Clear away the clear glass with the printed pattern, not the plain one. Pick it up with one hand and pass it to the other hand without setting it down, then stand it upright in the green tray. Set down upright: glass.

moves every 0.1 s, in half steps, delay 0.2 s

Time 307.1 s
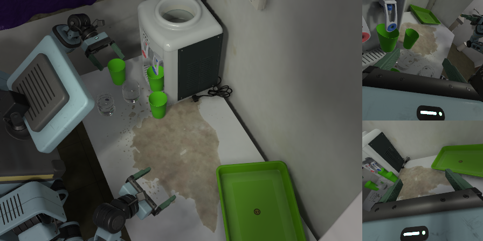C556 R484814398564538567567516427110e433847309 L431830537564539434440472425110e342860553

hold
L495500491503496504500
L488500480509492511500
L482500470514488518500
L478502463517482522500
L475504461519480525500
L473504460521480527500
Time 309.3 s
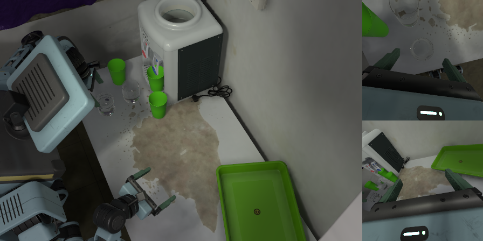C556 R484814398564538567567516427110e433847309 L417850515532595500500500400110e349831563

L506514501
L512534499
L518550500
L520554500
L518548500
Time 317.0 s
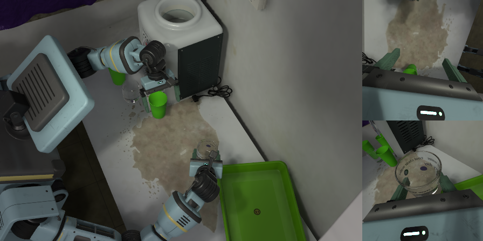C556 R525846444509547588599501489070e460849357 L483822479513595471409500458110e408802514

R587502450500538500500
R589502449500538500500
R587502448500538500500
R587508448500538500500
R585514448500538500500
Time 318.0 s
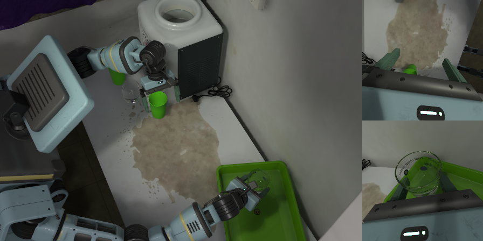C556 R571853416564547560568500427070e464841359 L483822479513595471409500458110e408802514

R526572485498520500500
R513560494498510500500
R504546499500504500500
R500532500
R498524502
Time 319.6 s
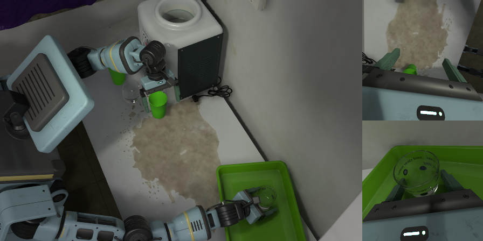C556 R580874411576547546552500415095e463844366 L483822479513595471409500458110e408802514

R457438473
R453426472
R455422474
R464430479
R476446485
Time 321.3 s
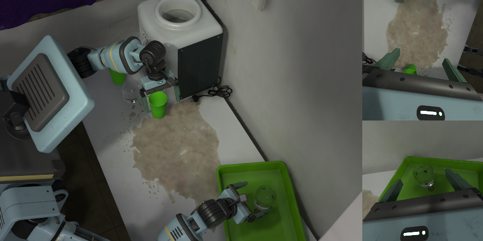C556 R565849402575547546552500415110e458847344 L483822479513595471409500458110e408802514

done
